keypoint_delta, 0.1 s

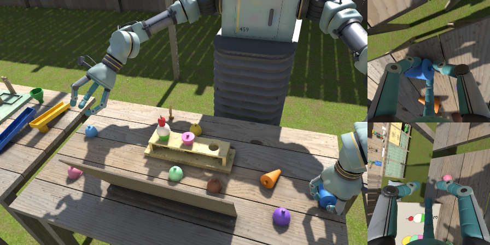R -360 492 663, -63 57 -53, 44 82 37, 40, tips 0 -28 147, 24 14 147, -24 14 146. L 359 701 419, 1 100 6, -16 6 -99, 33, tips 0 18 145, 25 -12 147, -26 -12 147. Base. Camera 732, -5 66 75, 100 8 0

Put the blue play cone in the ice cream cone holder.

R500500500t500500500i500500500m500500500 L491466513484497512485501482t500494498i485504495m515505495 B500500500
